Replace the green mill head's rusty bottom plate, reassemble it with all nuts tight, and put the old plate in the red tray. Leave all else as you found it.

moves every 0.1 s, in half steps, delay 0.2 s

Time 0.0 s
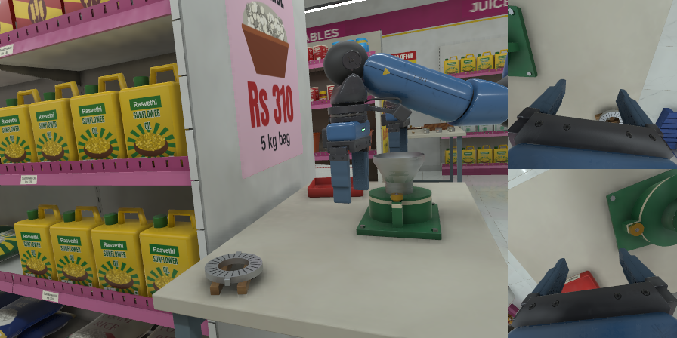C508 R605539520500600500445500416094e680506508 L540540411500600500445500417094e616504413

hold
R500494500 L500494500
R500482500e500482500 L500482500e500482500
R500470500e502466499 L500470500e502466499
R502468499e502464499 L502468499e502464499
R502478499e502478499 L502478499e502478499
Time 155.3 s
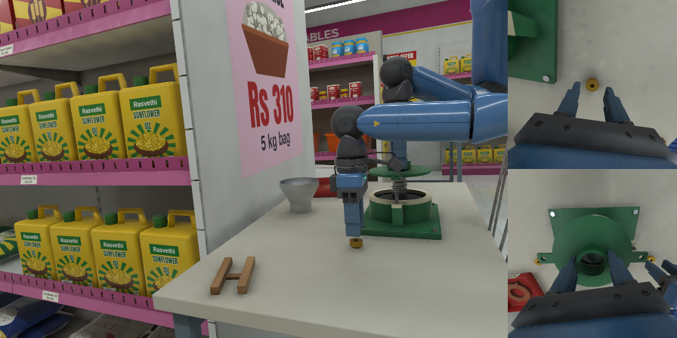C508 R586542475500600500473500404055e659504499 L547567437500600500458500409044e617503399

R500512500
hold
hold
hold
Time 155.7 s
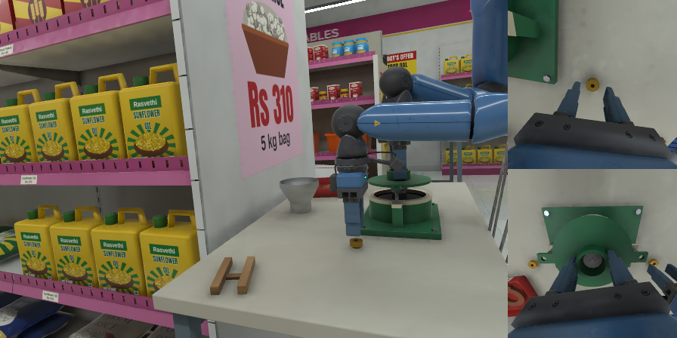C508 R586547475501600500473500404055e660504499 L547567438500600500458500409044e617503399

hold
R501496497
R501506497
R502518499
R503522501
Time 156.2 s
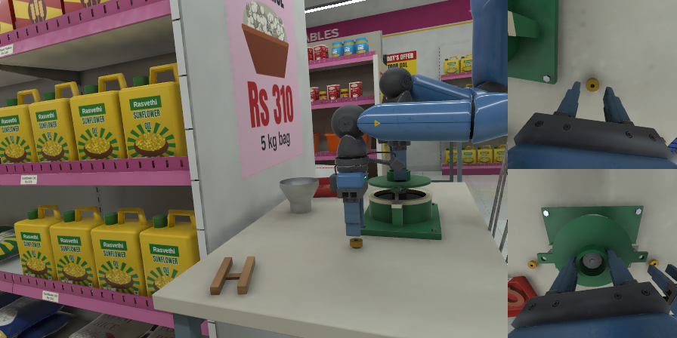C508 R586547474500600500473500404055e660504499 L547567438500600500458500409044e617503399

R500520500
R500516500
R502512499
R502504499
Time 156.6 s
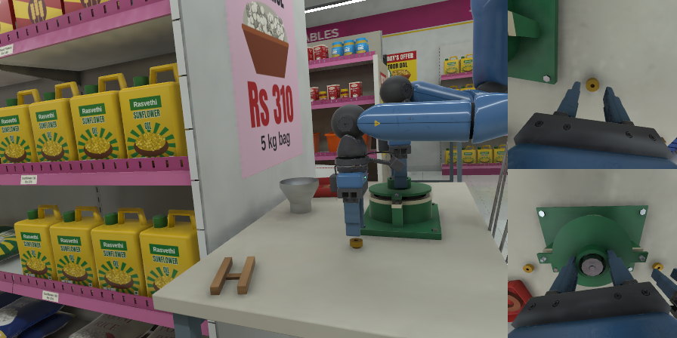C508 R586554474500600500473500404055e661504500 L547567438500600500458500409044e617503399

hold
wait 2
R500500500500500500511
hold
hold
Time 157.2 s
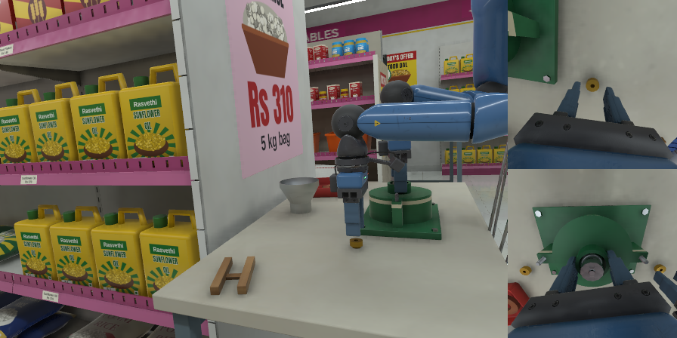C508 R586555474500600500473500404055e661503500 L547567438500600500458500409044e617503399

hold
hold
hold
R502498499
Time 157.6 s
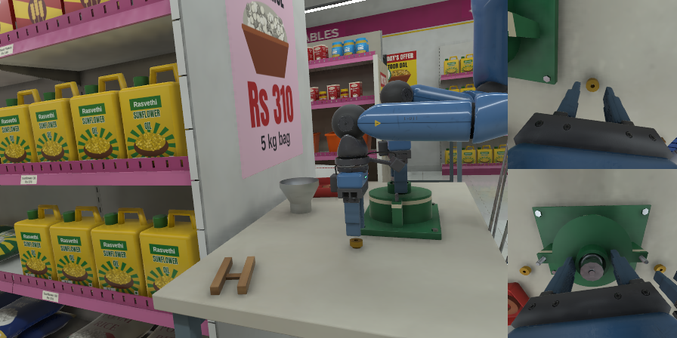C508 R586555474500600500473500404066e661503500 L547567438500600500458500409044e617503399

R503482501
R503464501
R500454500
R499450503
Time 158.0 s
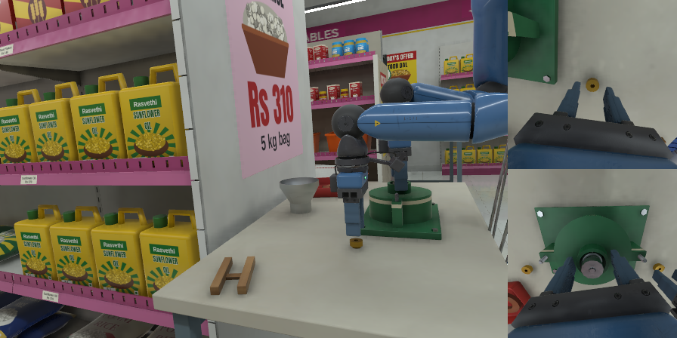C508 R586551474500600500473500404066e661503500 L547567438500600500458500409044e617503399

R499452515500496500500
R501458534500490500500
R506472559500486500500
R507486582500482500500
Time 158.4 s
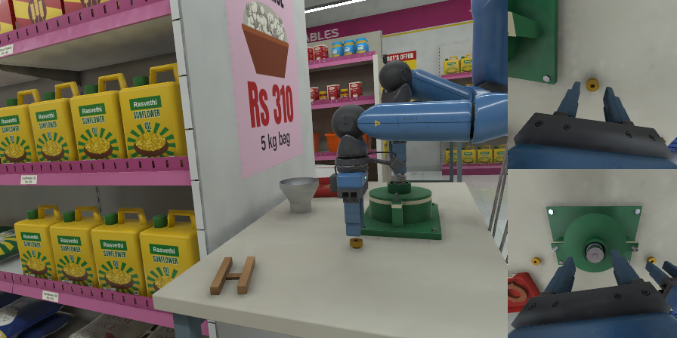C508 R586541478500600500477500403066e660504499 L547567437500600500458500409044e617503399

R510504596502480499500
R510520602502480499500
R508536601502478499500
R508548597502478499500
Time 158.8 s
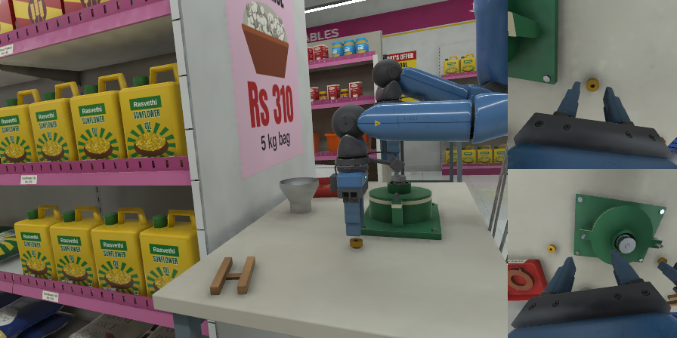C508 R588541498500600499491499400066e665503499 L547567438500600500458500409044e617503399

R507556593503478501500
R507562588503478501500
R506570578502480499500
R505572564502482499500
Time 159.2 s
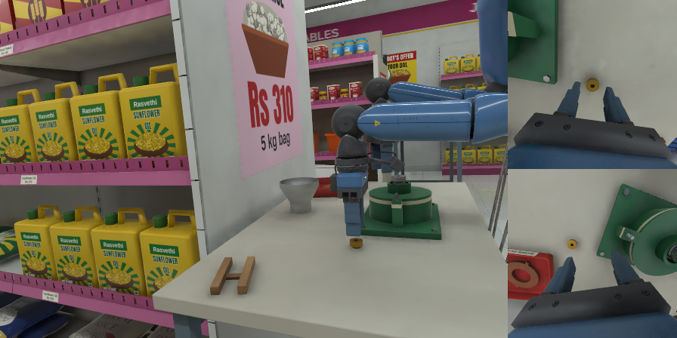C508 R590553519500600500508500400066e666503497 L547567437500600500458500409044e617503399

R503562539503486501500
R501546516
R501524504
R500508500500498500500
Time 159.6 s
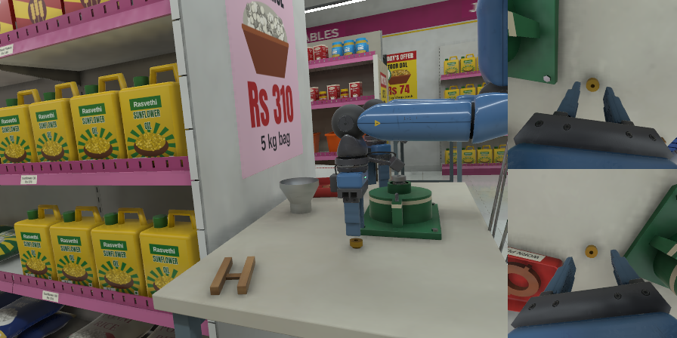C508 R590567528500600500518500402066e664503497 L547567438500600500458500409044e617503399

hold
hold
R500520500 L500520500
R500540500 L500540500
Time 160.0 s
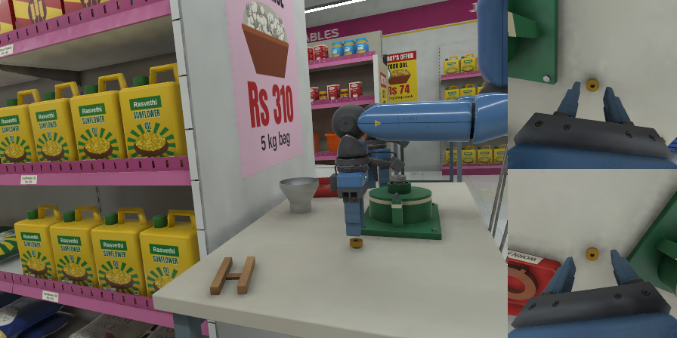C508 R590567528500600500519500402066e664503497 L547567437500600500458500409044e617503399

R498538501 L500538500
R498524501 L500526500
R500512500 L500512500
L500502500
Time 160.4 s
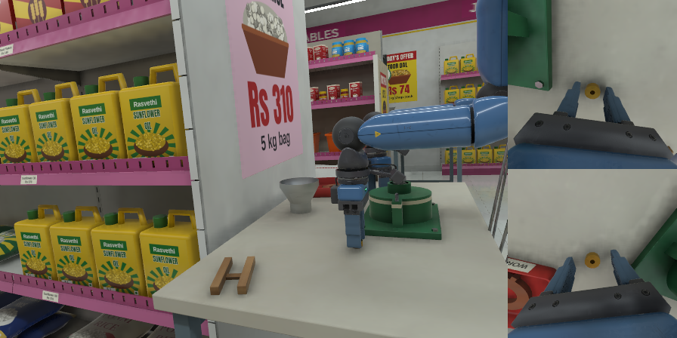C508 R590575528500600500519500402066e663503498 L547575437500600500458500409044e617503400

hold
hold
R500500500500500500460 L500500500500500500470
R500500500500500500460
R500498500500500500460
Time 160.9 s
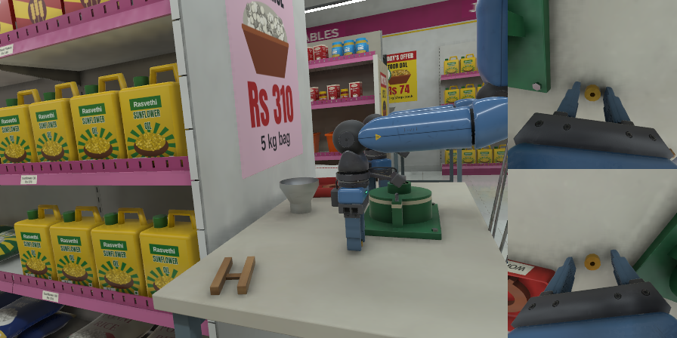C508 R590575528500600500519500402066e663503498 L547575437500600500458500409044e617503400

R500498500
R500500500500500500460
hold
hold
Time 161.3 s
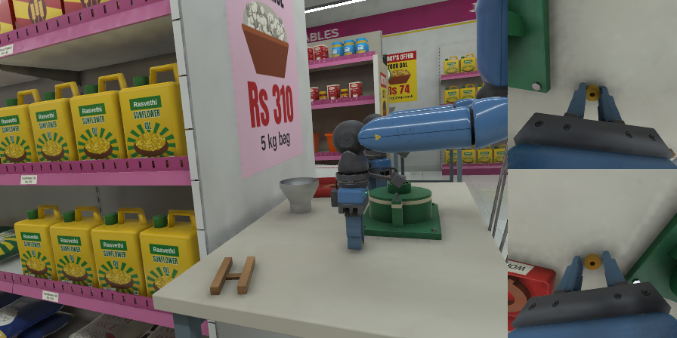C508 R590575528500600500519500402026e663503498 L547575438500600500458500409025e617503400

hold
R500496500 L500496500
R500490500 L500490500
R501482496500492500500 L504482501500492500500
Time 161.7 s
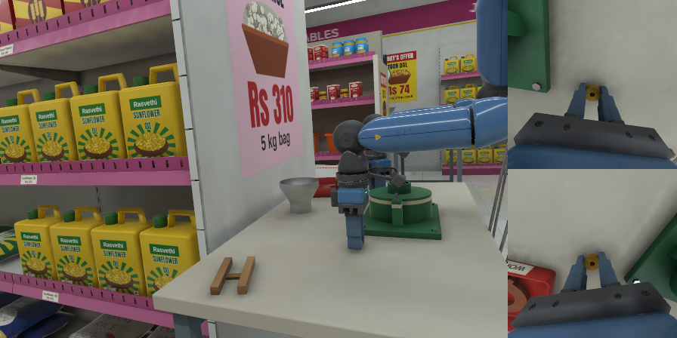C508 R590575528500600500519500402025e663503498 L547575438500600500458500409025e617503400

R502470487500476500500 L510472505500478500500
R504462480500464500500 L516466509500468500500
R506462475500462500500 L520464510500464500500
R507464472500462500500 L523466511500464500500
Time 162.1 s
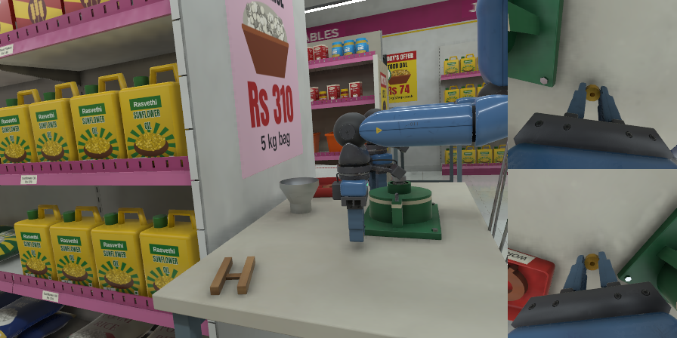C508 R590569526500600500534500406025e665503497 L549569439500600500472500404025e618503399

R505464473500462500500 L521468512500464500500
R505466473500462500500 L522470514500464500500
R505468471500462500500 L524472513499464498500
R504468469499462498500 L525472512499464498500
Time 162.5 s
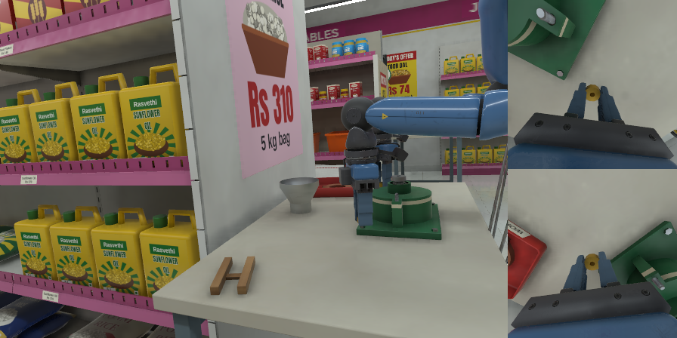C508 R592560519500600501563501422025e668503496 L555561442500600500503500400025e620503397

R506468468499462498500 L526472514500464500500
R506470468500462500500 L526472514502464499500
R505470466498462501500 L526472514502464499500
R505470466498462501500 L526472514500464500500
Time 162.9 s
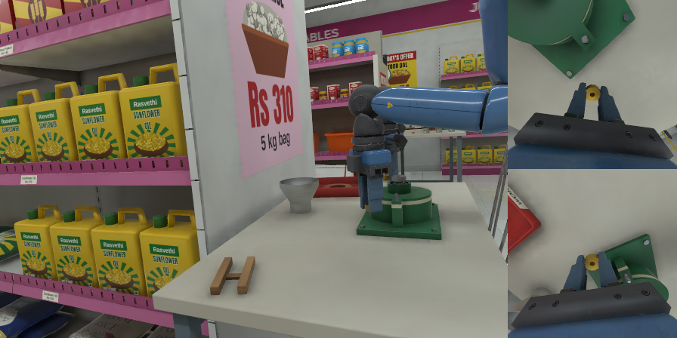C508 R593553512500600501583500444025e671503497 L560555445500600500531500405025e622503395

R505472466500462500500 L526474514500466500500
R506474464500462500500 L526474514500464500500
R506478462500462500500 L529474515500464500500
R507486459499462498500 L529478517500464500500
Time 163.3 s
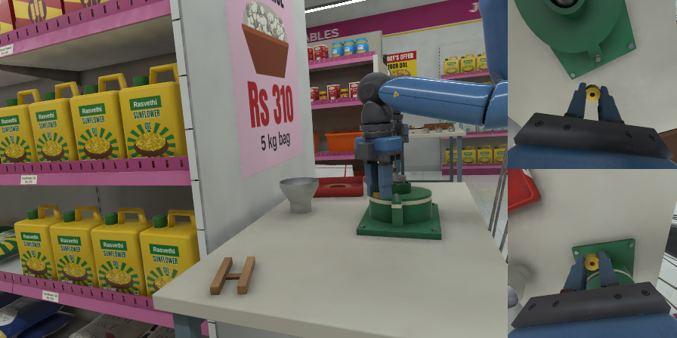C508 R594548505500600501595500467025e673503498 L566550448500600500553500415025e623503393

R509498459499462498500 L531482517500464500500
R507510466498468501500 L533488516502464499500
R504520480498480501500 L534498518502464499500
R501518491500490500500 L526510514499470498500
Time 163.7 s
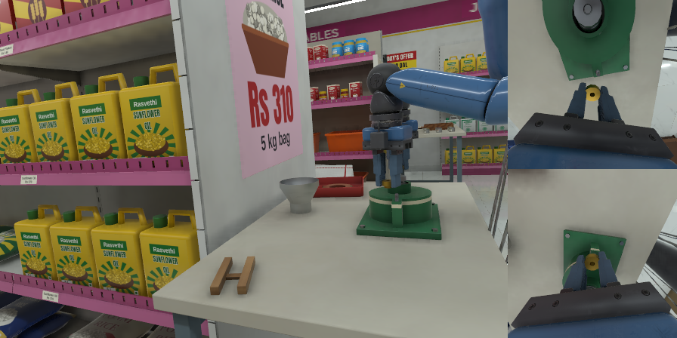C508 R596547496500600500600500495025e674502500 L572546451499600500574500432025e622502391

R499508498500496500500 L515520507499482498500
L506518504500490500500
L501508502
hold
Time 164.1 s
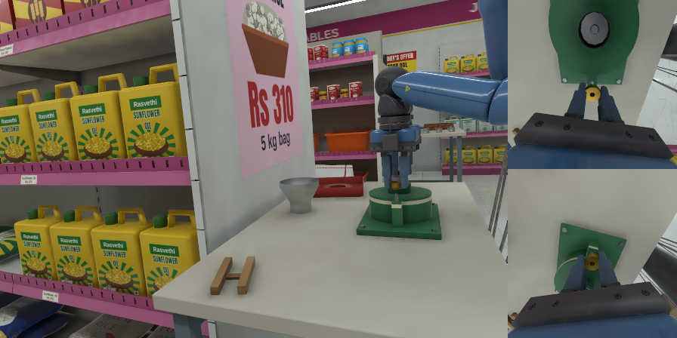C508 R596550495500600500600500500025e675502500 L576549454500600500584500445025e622502389

hold
hold
R502502499 L500502500
R502512499 L500514500
R500524500 L499524498
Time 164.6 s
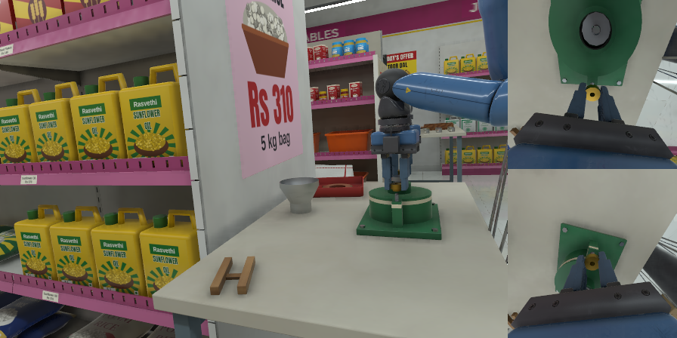C508 R596550495500600500600500499025e675502500 L576550454500600500584500445025e622502389

R500524500 L500524500
R500518500 L502518499
R502510499 L500508500
hold
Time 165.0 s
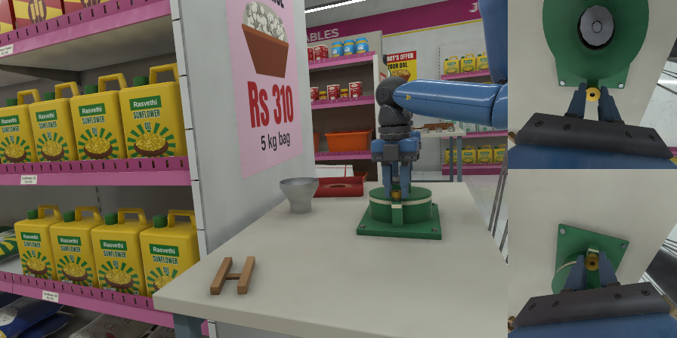C508 R596555495500600500600500500025e675502500 L576555454500600500584500445025e623502389

hold
R500502500500546500500 L500502500500546500500
R500502500500590500500 L500502500500590500500
R500502500500604500500 L500502500500604500500
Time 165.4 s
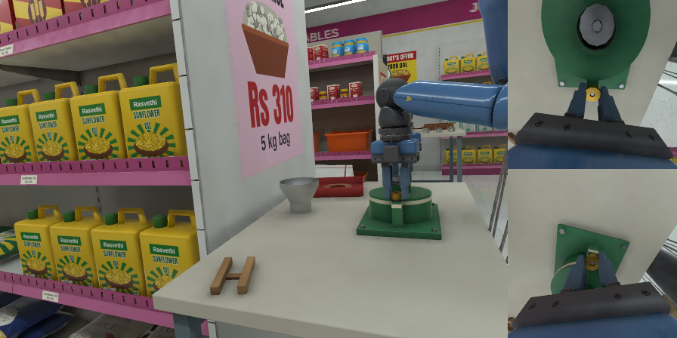C508 R596555495500600500599500486025e675502500 L576555454500600500575500434025e623502389

R500502500500606500500 L500502500500606500500
R500502500500608500500 L500502500500608500500
R500502500500608500500 L501502502499608498500
R500502500500608500500 L501502502499608498500
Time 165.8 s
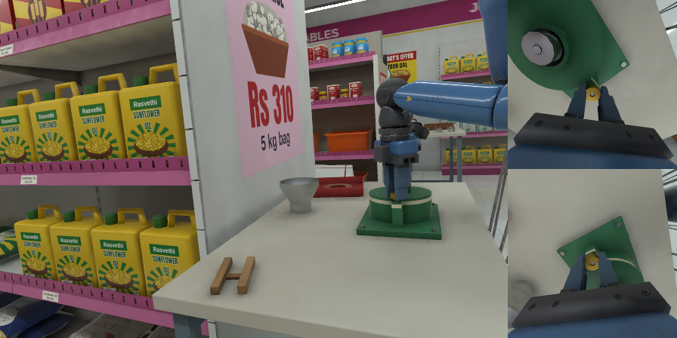C508 R596555495500600500559500419025e675502500 L576555454500600500506500400025e623502389

R500502500500608500500 L501502502500608500500
R500502500500608500500 L500502500500608500500
R500502500500608500500 L500502500500608500500
R500502500500606500500 L500502500500608500500
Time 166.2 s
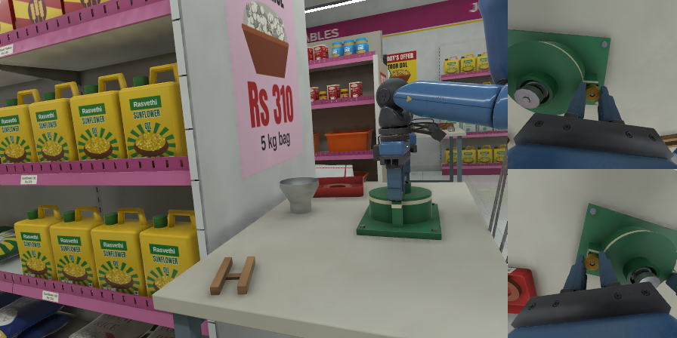C508 R596555495500600500482500402025e675502500 L576555454500600500431500427025e623502389

R500502500500606500500 L500502500500606500500
R500502500500608500500 L500502500500606500500
R501502502500608500500 L500502500500608500500
R501502502500608500500 L500502500500608500500
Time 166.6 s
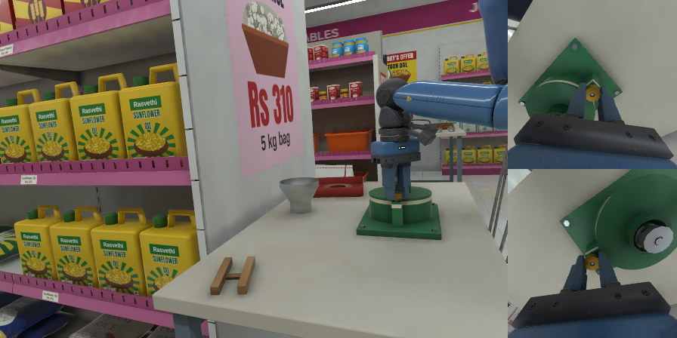C508 R596555495500600500416500446025e675502500 L576555454500600500400500499025e623502389

R501502502500608500500 L500502500500608500500
R501502502500608500500 L500502500498608501500
R501502502500608500500 L500502500500608500500
R501502502500606500500 L500502500500608500500
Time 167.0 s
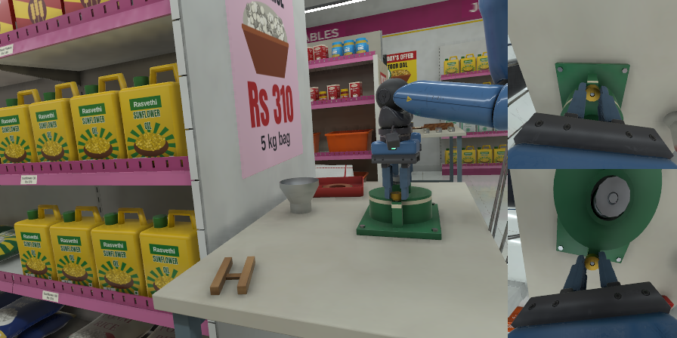C508 R596555495500600500403500524025e675502500 L576555454500600500431500572025e623502389

R501502502500606500500 L500502500500606500500
R500502500500608500500 L500502500500606500500
R500502500500600500500 L500502500500600500500
R500502500500562500500 L500502500500564500500
